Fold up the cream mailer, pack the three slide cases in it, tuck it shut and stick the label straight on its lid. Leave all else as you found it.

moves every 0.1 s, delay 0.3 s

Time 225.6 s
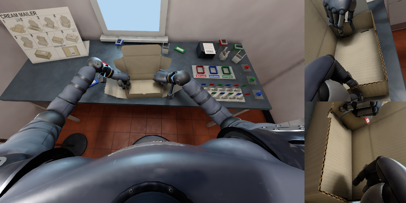C564 R514643355505592539408489538022t515521624i515571625m507543572r490542564l478540558e590615275 L461644343509597477407500464000t514462624i517450625m506455562r490457556l479459551e401601277

R502498501499501500500
R502481501
R503464500499501500500
R511460498498502503500
R522467496497504507500
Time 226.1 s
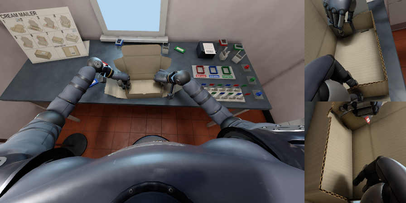C564 R515642355505592538408489538021t515522624i515571625m507543574r490540566l479539560e590615276 L461644343509597477407500464000t514462624i517450625m506455562r490457556l478458550e401601277

R533480494496507510500
R540490492496508512500
R542496491495509513500e531491466
R542498492495509513500e528489465
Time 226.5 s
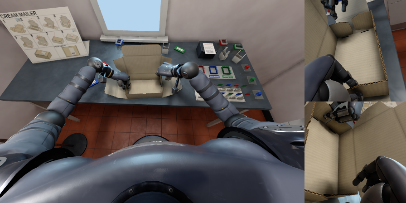C564 R521627354500593536411484543020t515522624i515571625m507543574r490540566l478539560e598611275 L461644343509597477407500464000t514462624i517450625m506455562r490457556l478458550e401601277

R541500492495508512500e526487465
R541501492496508512500
R541502492496509512500
R537506492496508511500
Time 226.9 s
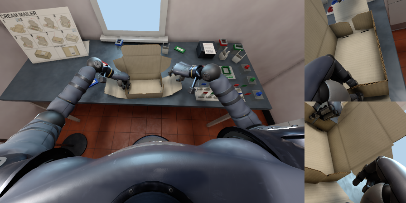C564 R536625350488595530420473554020t515522624i515571625m507543574r490540566l478539560e608608264 L461644343509597477407500464000t514462624i517450625m506455562r490457556l478458550e401601277

R522522496497505507500 Lt507478491i504519492
R506535499
R495529501
R491514500
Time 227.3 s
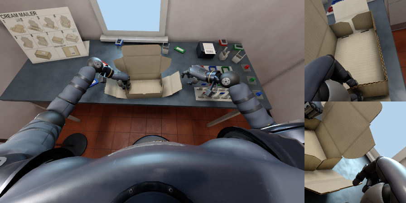C564 R554626346474593527434462565020t515522624i515571625m507543574r490540566l478539560e617601247 L461644343509597477407500464000t514462624i517450625m506455562r490457556l478458550e401601277

R487503500500498500500
R484496500501497501500
R482488501502496501500
R480481500502495502500
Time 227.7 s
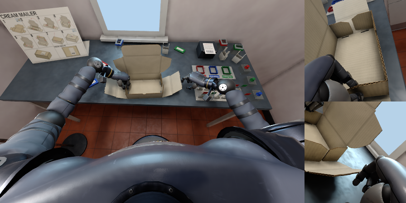C564 R552636346473593527435462566020t515522624i515571625m507543574r490540566l478539560e614604247 L461644343509597477407500464000t515461624i517450625m506455562r490457556l478458550e401601277

R475479500502494503500
R469481500503493503500e490508515
R465485501503492504500e486511516
R463490501503492504500e485511516
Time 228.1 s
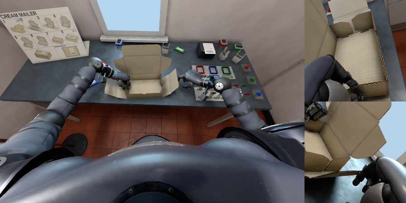C564 R545631346470591527432459561020t515522624i515571625m507543574r490540566l478539560e613605250 L461644343509597477407500464000t515461624i517450625m506455562r490457556l478458550e401601277

R464496500502492504500e484511515
R468500500502492504500i500501500e484510513
R477503501502491505500
R485505502503491505500
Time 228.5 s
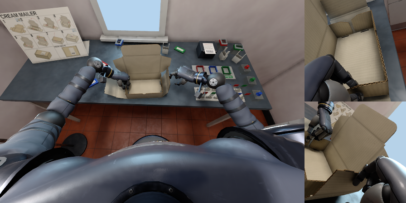C564 R531625346462589527428453552020t515522624i515571625m507543574r490540566l478539560e608609256 L461644343509597477407500464000t515461624i517450625m506455562r490457556l478458550e401601277

R489509502503492504500
R488514502502492504500i500501501
R491517503501491504500
R495519503501490503500
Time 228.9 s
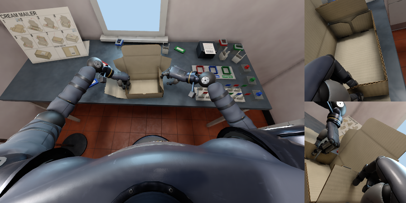C564 R520625346453585525426447541020t515522624i515571625m507543574r490540566l478539560e603612261 L461644343509597477407500464000t515461624i517450625m506455562r490457556l478458550e401601277

R497516504500489500500i500499500
R496513503499489497500i500497499
R498511502498490492500
R499510500497491489500i501495499
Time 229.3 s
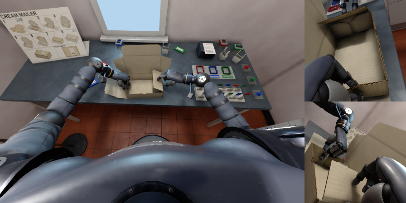C564 R516632346445581520424441528022t515522624i515575626m507543574r490540566l478539560e598614265 L461644344509597477407500464000t515461624i517450625m506455562r490457556l478458550e401601277

R499509501497491488500t501502500
R498508502498492488500t501506499i502491499m500500499r500501499l500500499
R498507502498492488500t500507499i501491499m500500497r500500497l501500497 Lt508478491
R498507501498492488500t500506499
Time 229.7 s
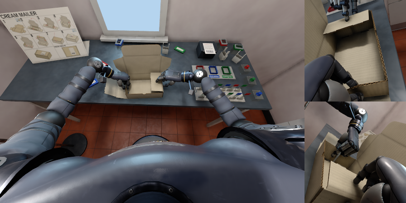C564 R515636347452587510415451517023t515522624i514575626m507543574r490540566l478539560e598611274 L461644343509597477407500464000t515461624i517450625m506455562r490457556l478458550e401601277

R497508501499492488500i501492498m500500497r500500497
R497508501499493490500i501492499m500500497r500500497l500501498
R498505500499495494500t500504499m500500497l500500498
Rt500502500i500497500m500500497r500501498l500501498
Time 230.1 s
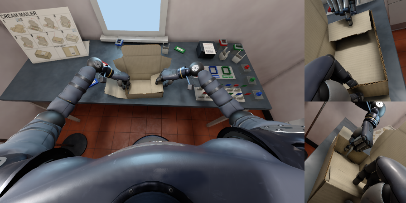C564 R515638347467594503406467507017t515526624i515572625m507543571r490540563l479539557e597608283 L461644343509597477407500464000t515462624i517450625m506455562r490457556l478458550e401601277

R499502500t500501500i500499500
Rt500499500i500501500m499500500
Rm500500502r500500501l500500501
Ri500501500m500500503r500500502l500500502
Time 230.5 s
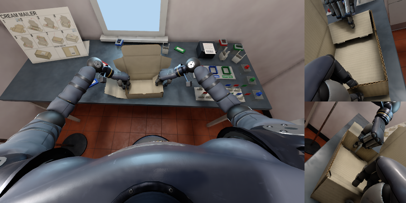C564 R515640347474597500403474502015t515526624i515568625m507544568r490540561l479540555e596607286 L461644343509597477407500464000t515462624i517450625m506455562r490457556l478458550e401601277

Rt501499500
Rm500500502r500500502
Rm500500502l501499501
R498501500500500496500r500500502l501499502
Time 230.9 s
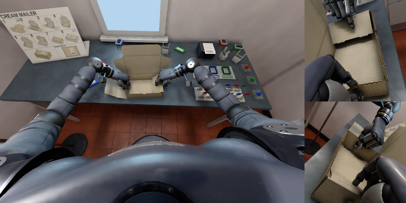C564 R515640347474597500403474502017t515525624i515571625m507543570r490541562l478540556e595607286 L461644343509597477407500464000t515462624i517450625m506455562r490457556l478458550e401601277

R496502500500500488500t500501500
R495503501500500483500t500502500i501497500r499500500l500501500
R495503501499500481500t500503500m500500499r500500499
R496503501499500481500m500500498r500500498l500500498
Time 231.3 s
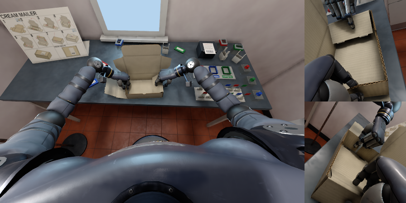C564 R514640347478598500402478502019t515524624i515571625m507543571r490541564l479539558e595606288 L461644343509597477407500464000t515462624i517450625m506455562r490457556l478458550e401601277

R496504501500500481500i500499500
R497505501500500482500t500502500l500500499
R497505501500500483500t500501500i499501500
R498506501500500483500m500500501r500500501l500500501
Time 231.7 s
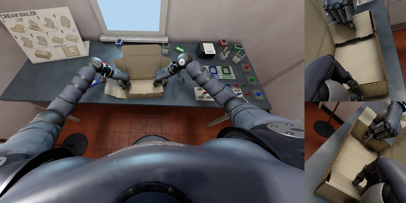C564 R514641347505600500400505502018t515524624i516569625m507543570r490541563l479540557e590603296 L461644343509597477407500464000t515462624i517450625m506455562r490457556l478458550e401601277

R498507501499500483500m500500502
R498507501499500484500t500501500i500501500
R499507501500500486500r500500501l501500501
R499506500500500491500m500500501
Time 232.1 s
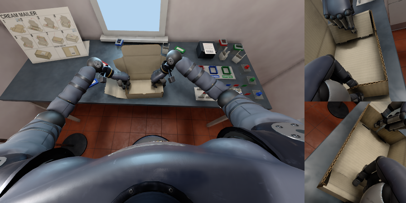C564 R514643347531595500405531502019t515523624i515570625m507543570r490540563l478540557e582600303 L461644344509597477407500464000t515462624i517450625m506455562r490457556l478458550e401601277

R499504500500500496500t500505499i500498500
Rt501509499i501496500m500500499r500500499l500500499
Rt501513498i501494499m500500497r500500497l500500498
Rt501513498i501493499
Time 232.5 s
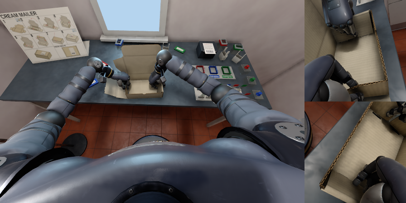C564 R514644347546589499411546502023t515520625i515571625m507543572r490540564l479540558e578599307 L461644344509597477407500464000t515462624i517450625m506455562r490457556l478458550e401601277

Rt501511498m500500497r500500497l500500498
R499503500t501517496i501488497m500500497r500500497l500501498
R500504500t501519496i501486497r499501498l500501498
R501503500i502485496m500501498
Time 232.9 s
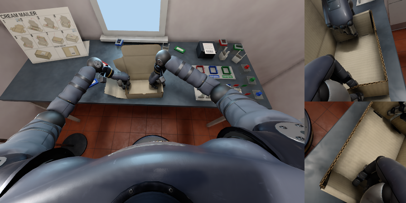C564 R514644347547588499412547502019t516522624i515570625m507543569r490540561l479540556e577599307 L461644344509597477407500464000t515462624i517450625m506455562r490457556l478458550e401601277

R502503500t501519496i502483496 Lt509478490i504518492
R503503500t502519496i503482495
R503502500t502519495i503480494r500501499
R503502500t502518495i503479494l500500499
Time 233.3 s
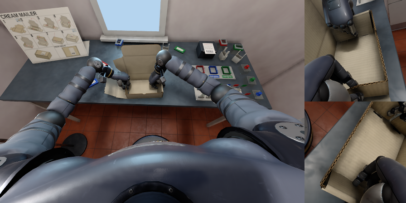C564 R514644347546589500411546502016t515525623i515570625m507544566r490541559l478541554e578599306 L461644344509597477407500464000t515462624i517450625m506455562r490457556l478458550e401601277

R503502500t502517495i503478493
R503501500t502517495i503478493m500500499
R503501500t502519494i503478492r500501499
Rt502519494i503479493l501501499
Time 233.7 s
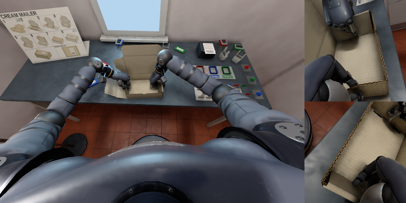C564 R515644347546589500411546502010t516530622i516567625m507544566r490542558l478541553e579599306 L461644343509597477407500464000t515461624i517449625m506455562r490457556l478458550e401601277

R501500500t502519494i503480493m500501499
Rt502520493i503483494r500500499
Rt503522492i504481492l500500499
Rt503524491i504479491m500500499r500500499
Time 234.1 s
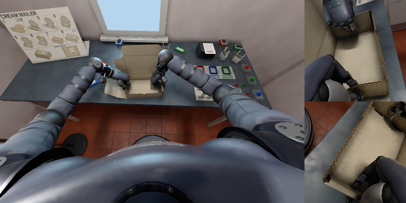C564 R516644347546589499411546502000t516535621i516558623m507544565r490543558l478541553e580599306 L461644343509597477407500464000t515461624i517449625m506455562r490457556l478458550e401601277

Ri501478490
hold
R500503501499500499500t503518493i502482493r500501499
R500505501500500501500t503515494i501485494
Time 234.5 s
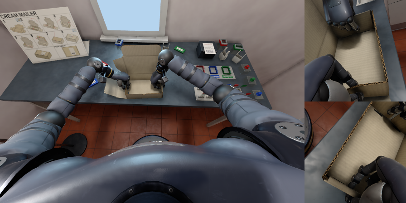C564 R516644347545589499411545502000t519537622i522558624m507545564r490542557l478541552e580599306 L461644343509597477407500464000t515461624i517449625m506455562r490457556l478458550e401601277

R501507501500500504500t502513495i500487495
R502508501500500507500t502512496i500490496
R503507501500500509500t502511497i500493498
R503507501500500511500t502511497i500495499
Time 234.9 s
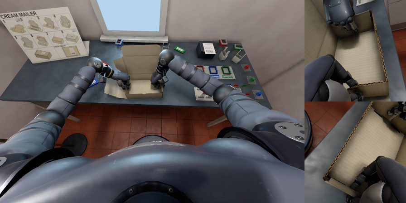C564 R516644347543590499410543502000t516536622i517557623m507545563r490543556l478541551e582599305 L461644344509597477407500464000t515461624i517449625m506455562r490457556l478458550e401601277

R503508501500500510500i500497500
R504509501500500508500i500498500
R504510501500501506500t502513496i500499500
R504512501t502512496
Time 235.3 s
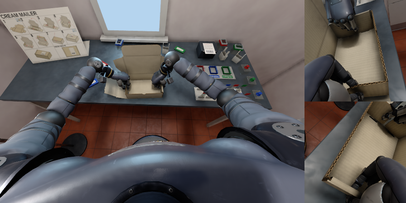C564 R516645347529596499404529502001t516534623i517555622m507546562r490543556l478541551e586601300 L461644344509597477407500464000t515461624i517449625m506455562r490457556l478458550e401601277

R505513501t500512497i501497499
R505512501499500501500
hold
hold
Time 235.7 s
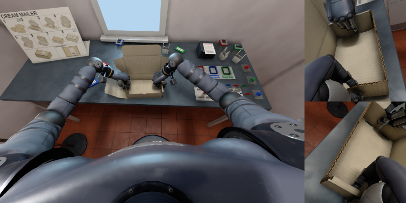C564 R516646347523597501403523502003t517532624i517554622m507546560r490543556l478541551e588602299 L461644344509597477407500464000t515461624i517449625m506455562r490457556l478458550e401601278

Rt500512496
R505506501498501501500t500506498i500499500m500500501
R503500501498501500500t500499500i499500500m500501500
R502495501t500498500i500501500
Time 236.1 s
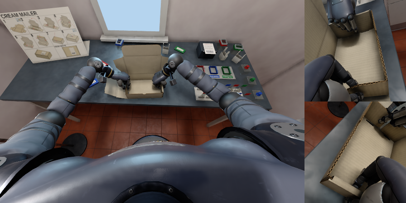C564 R516647347524597501403524502002t516532624i518552622m507546562r490544555l478541551e588602299 L461644344509597477407500464000t515461624i517449625m506455562r490457556l478458550e401601278

R500491501499501502500t500497500i500503500m500500499
R499487501500501506500t500497500i500503500r500500499
R500484500500500511500t500497500i500503500m500499500r500500499
R503487500500500515500r499500500
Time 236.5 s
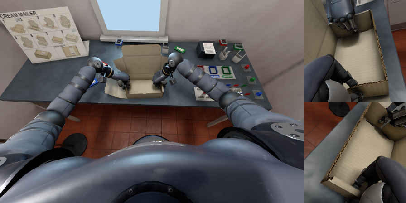C564 R516645347524597499403524502006t516530624i517554623m507547562r490544556l478541551e587601299 L461644343509597477407500464000t515461624i517449625m506455562r490457556l478458550e401601277

R507491500500500517500i500502501m500500502r500499501l500499501
R507496500500500514500i499505502m500497504r500497503l500499504 L498503499
R504498501500500507500i498507502m500498508r500499505l500499503
R501500501500500502500t499500500i498506501m500499505r500497505l501499506
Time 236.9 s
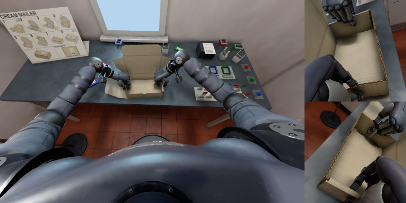C564 R516639347505600500400505502010t516527624i517557623m507546562r490543556l478541551e593602295 L461644343509597477407500464000t515461624i517449625m506455562r490457556l478458550e401601277

Ri499504501m500498504r500499506l501499504
Ri499503501m499499504l501499504
Rm499500505r500501503
Ri500501500r500500502
